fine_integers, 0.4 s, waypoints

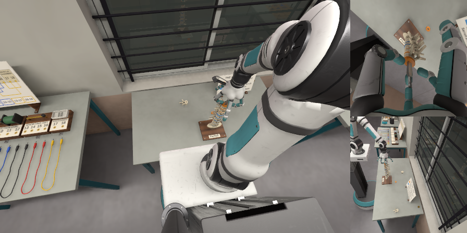R 382 -155 351, 0 0 -100, -11 -99 0, 38, tips 0 -26 132, 95 -31 142, 17 22 133, -16 22 133, -94 -30 142. Base. Camera 6 175 981, 47 -8 -88, -16 -99 0
38223,-15476,35107,-31362,1670,49,3771,0,-2567,13202,9453,-3062,14213,1679,2249,13283,-1556,2185,13278,-9432,-3032,14247,0,0,0

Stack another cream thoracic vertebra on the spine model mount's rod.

41523,-14720,41854,-31370,3007,3,4290,0,-2945,13296,11071,-3643,13104,1848,2459,13292,-1722,2392,13286,-11132,-3564,13094,2,-7,0
